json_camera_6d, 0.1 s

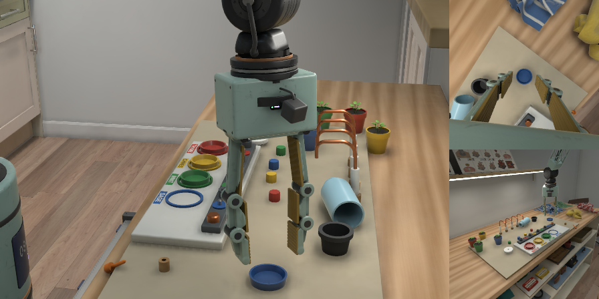R 63 129 948, 4 96 27, -95 13 -30, 69. Base. Camera 1412, -1 -93 -37
{"arm": {"position": [0.063, 0.129, 0.948], "rotation": [0.319, 0.239, -0.917, -0.947, 0.126, -0.297], "gripper": 0.069}, "base": [0.000, 0.000, 0.000]}

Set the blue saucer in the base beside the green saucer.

{"arm": {"position": [0.063, 0.135, 0.951], "rotation": [0.319, 0.220, -0.922, -0.946, 0.128, -0.297], "gripper": 0.069}, "base": [0.000, 0.000, 0.000]}
